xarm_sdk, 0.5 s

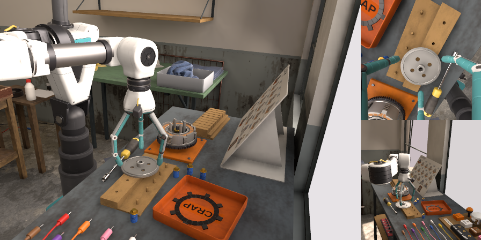R 466 -209 60, 0 0 -100, -100 0 0, 109, tips 0 -61 200, 52 30 199, -52 30 200. Base. Camera 848 -803 482, -37 84 -40, 91 42 4
arm.set_servo_cartesian([465.7, -208.7, 60.0, -179.8, 0.0, -90.1])
arm.set_gripper_position(529)
arm.move_thumb(0.0, -61.3, 199.5)
arm.move_index(52.5, 30.5, 199.5)
arm.move_middle(-52.5, 30.4, 199.7)
base.move(0.0, 0.0, 0.0)

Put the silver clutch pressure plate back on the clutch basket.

arm.set_servo_cartesian([465.7, -208.6, 42.2, -179.8, 0.0, -90.0])
arm.set_gripper_position(477)
arm.move_thumb(0.0, -56.3, 199.5)
arm.move_index(48.5, 27.5, 199.5)
arm.move_middle(-47.7, 27.4, 199.7)
base.move(0.0, -0.2, 0.0)
